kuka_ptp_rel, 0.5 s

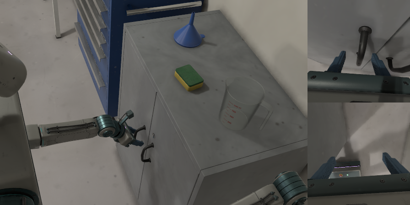R joints 48 0 68 0 -116 0, 724 -240 837, 0 0 -100, 0 -100 0, 110. L joints -3 12 86 8 -38 7, 569 348 553, 71 6 -71, 9 -100 0, 60. Torso joints 669. Camera 147 -521 1853, 32 59 -74, 93 -36 11

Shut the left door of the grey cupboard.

R: PTP_REL {A1 -0.05, A2 -0.01, A3 0.18, A4 0.00, A5 -0.09, A6 0.00}
L: PTP_REL {A1 -3.08, A2 0.86, A3 5.81, A4 -0.33, A5 -2.70, A6 1.57}
L: GRIP(80.3)
